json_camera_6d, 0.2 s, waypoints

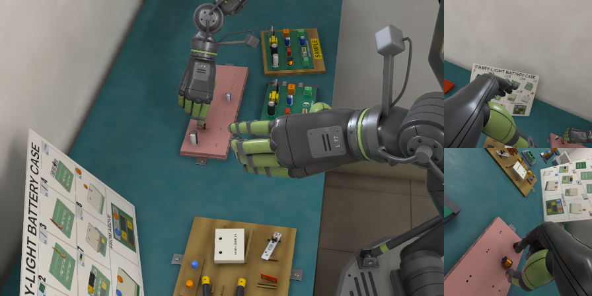R -47 -72 1444, -11 69 71, -11 71 -70, 18, tips 15 23 125, 15 70 126, 7 43 74, -10 40 66, -21 40 59. L 74 -35 820, -24 -17 96, 94 -28 19, 96, tips 15 12 123, 21 -106 124, 4 -106 125, -13 -107 122, -28 -104 102. Base. Camera 1022, -5 -70 -71
{"right": {"position": [-0.047, -0.072, 1.444], "rotation": [0.987, 0.159, 0.002, -0.112, 0.706, -0.700], "gripper": 0.018, "thumb": [0.015, 0.023, 0.125], "index": [0.015, 0.070, 0.126], "middle": [0.007, 0.043, 0.074], "ring": [-0.010, 0.040, 0.066], "little": [-0.021, 0.040, 0.059]}, "left": {"position": [0.074, -0.035, 0.820], "rotation": [-0.232, -0.947, -0.224, 0.941, -0.277, 0.193], "gripper": 0.096, "thumb": [0.015, 0.012, 0.123], "index": [0.021, -0.106, 0.124], "middle": [0.004, -0.106, 0.125], "ring": [-0.013, -0.107, 0.122], "little": [-0.028, -0.104, 0.102]}, "base": [0.000, 0.000, 0.000]}

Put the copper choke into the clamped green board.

{"right": {"position": [-0.048, -0.069, 1.447], "rotation": [0.987, 0.160, 0.001, -0.113, 0.705, -0.700], "gripper": 0.009, "thumb": [0.015, 0.029, 0.125], "index": [0.015, 0.063, 0.126], "middle": [0.006, 0.043, 0.073], "ring": [-0.010, 0.040, 0.066], "little": [-0.021, 0.040, 0.059]}, "left": {"position": [0.073, -0.035, 0.820], "rotation": [-0.233, -0.947, -0.224, 0.941, -0.277, 0.193], "gripper": 0.096, "thumb": [0.015, 0.012, 0.123], "index": [0.021, -0.106, 0.124], "middle": [0.004, -0.106, 0.125], "ring": [-0.013, -0.107, 0.122], "little": [-0.028, -0.104, 0.102]}, "base": [0.000, 0.000, 0.000]}
